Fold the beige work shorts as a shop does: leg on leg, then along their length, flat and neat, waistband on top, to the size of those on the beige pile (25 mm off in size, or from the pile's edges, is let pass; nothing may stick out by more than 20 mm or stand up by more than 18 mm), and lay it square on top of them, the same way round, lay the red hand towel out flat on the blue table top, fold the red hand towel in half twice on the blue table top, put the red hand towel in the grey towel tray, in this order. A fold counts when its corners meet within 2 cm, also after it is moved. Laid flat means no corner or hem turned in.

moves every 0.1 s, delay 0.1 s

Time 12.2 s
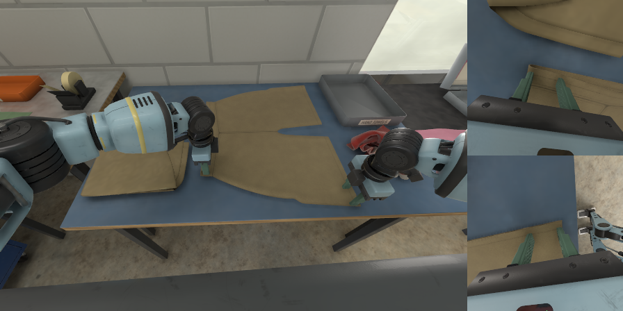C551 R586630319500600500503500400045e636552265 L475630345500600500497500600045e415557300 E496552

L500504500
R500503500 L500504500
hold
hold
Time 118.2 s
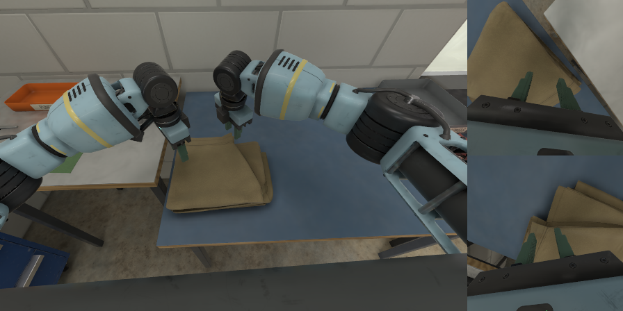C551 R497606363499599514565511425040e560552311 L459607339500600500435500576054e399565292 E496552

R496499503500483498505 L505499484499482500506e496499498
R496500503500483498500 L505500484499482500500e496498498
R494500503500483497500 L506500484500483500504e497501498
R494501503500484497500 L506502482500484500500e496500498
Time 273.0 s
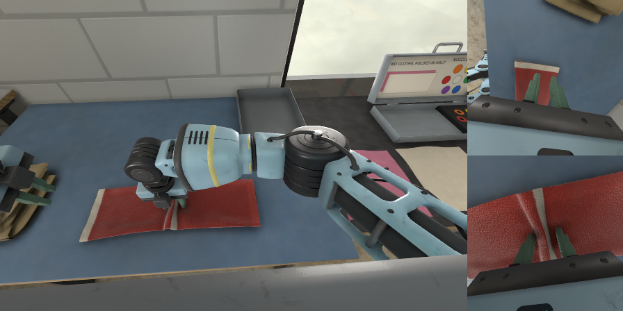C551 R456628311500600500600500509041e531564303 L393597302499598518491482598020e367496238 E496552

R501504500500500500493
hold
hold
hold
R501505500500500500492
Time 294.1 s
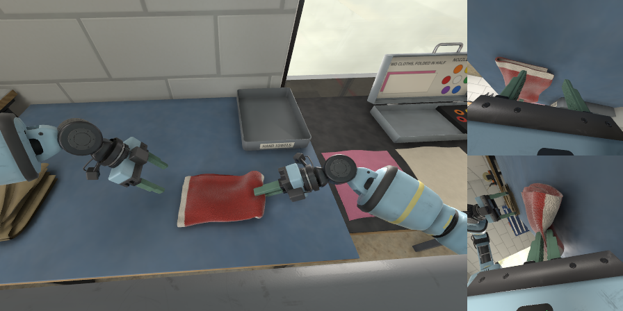C551 R514619315410543493543590503008e618589266 L449616324553585504491500600070e369543270 E496552

hold
hold
hold
L493496496500500502500e497492496
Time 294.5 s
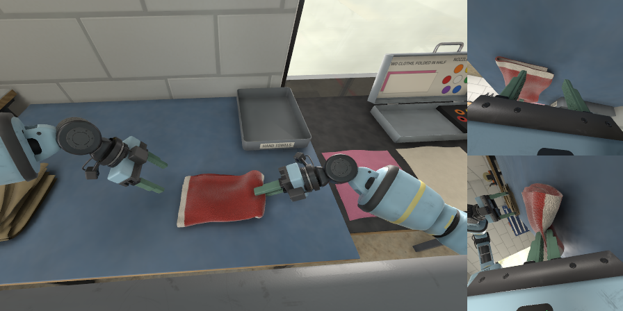C551 R514618315410543493543590503008e618589266 L448615324553585505492500600070e368543269 E496552

L486492493501500504500e494484492
L481489490502499505500e492480487
L478489488502499506500e491479484
L474487487502499507500e490477481
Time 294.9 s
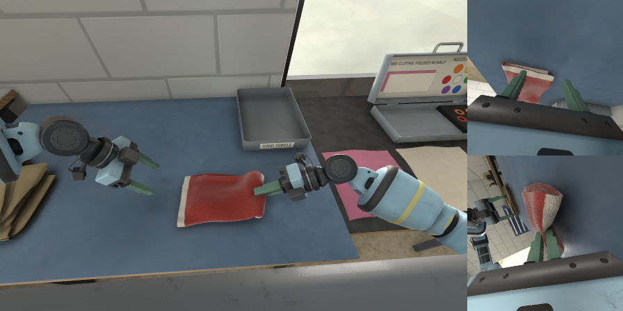C551 R514619316410543493543590504008e618589266 L442612321548588507491497600070e366539266 E496552

L472488485501499508500e490482480
L469487484502499509500
L467487484503500509500
L466488483503500510500
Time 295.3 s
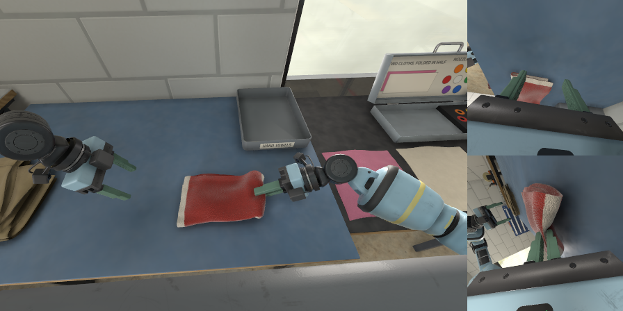C551 R514619315410543493543590503008e618589266 L430606315537592510490493599070e361531256 E496552

L465489482503499510500
L464490482503499510500
L464491482502499510500
L463492482502499510500
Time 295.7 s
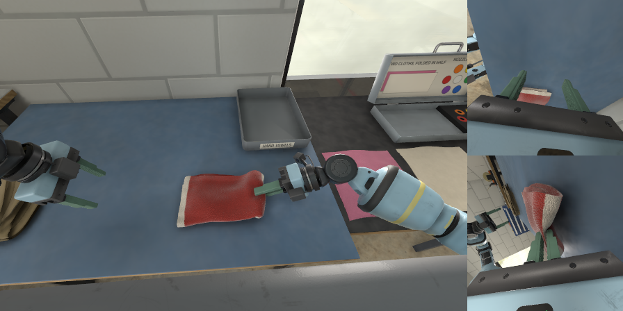C551 R514619315410543493543590503008e618589266 L414601308523596516490486599070e355532242 E496552

L464493483503499509500
L466493484503499509500
L468494484502499509500
L470495486502499508500
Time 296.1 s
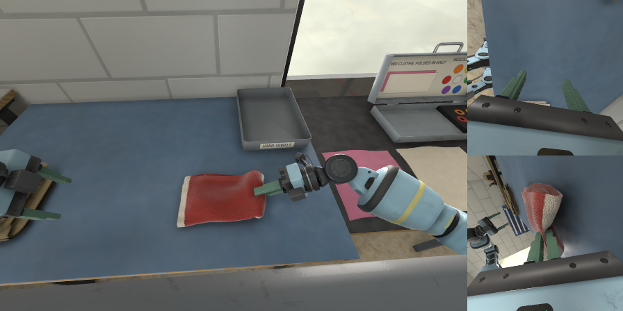C551 R514619315410543493543590503008e618589266 L399598301510597520491481598070e352539226 E496552

L472497487502499507500
L477498489502499506500
L482498491502499505500e502508484
L489499495501500503500e501502490
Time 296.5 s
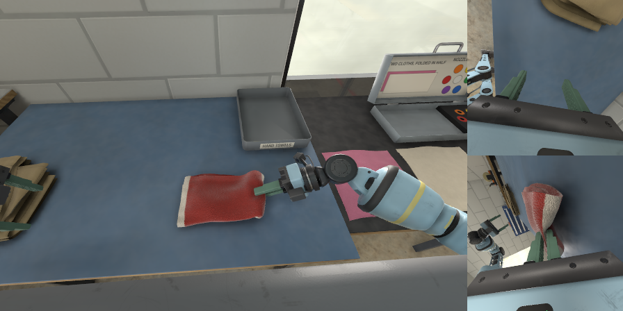C551 R514619316410543493543590503008e618589266 L387596295499597524491476597070e353547213 E496552

Le501501498
hold
hold
hold
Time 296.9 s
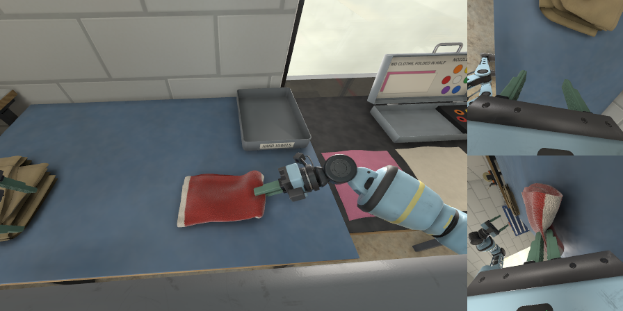C551 R514619316410543493543590503008e618589266 L386597295498597524492476597070e353548212 E496552

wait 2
Le501505501
Le501510500
Le501510500
Le501508501
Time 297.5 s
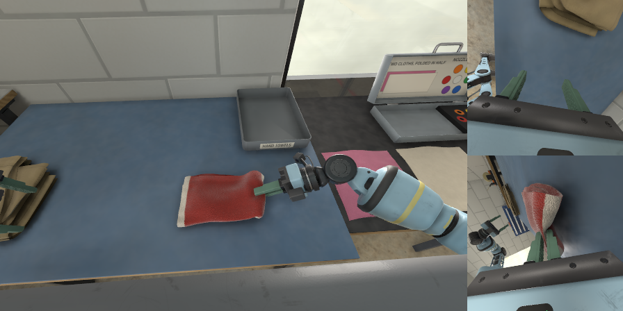C551 R514619316410543493543590503008e618589266 L386597294498597524492476597070e353550212 E496552

Le502511502
Le502513501
Le502512501
Le503515503
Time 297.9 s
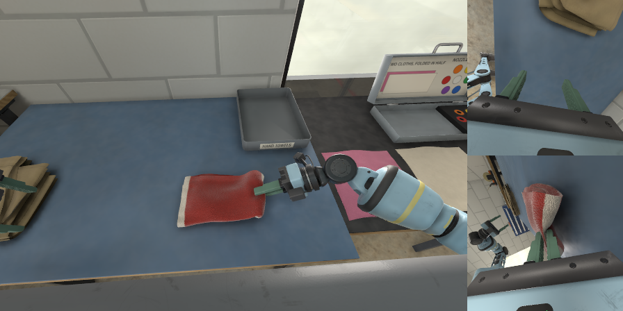C551 R514619315410543493543590503008e618589266 L386597294498597524492476597070e354556213 E496552

Le504519503
L501500500e504516504
Le502508502
L500500500
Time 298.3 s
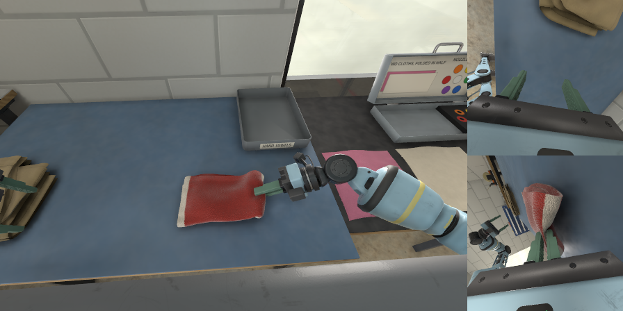C551 R514619316410543493543590503008e618589266 L386596294498597524492476597070e355561214 E496552

hold
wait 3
L500501501
L500502502500500499500e501503501
L500504502499500498500e502507503
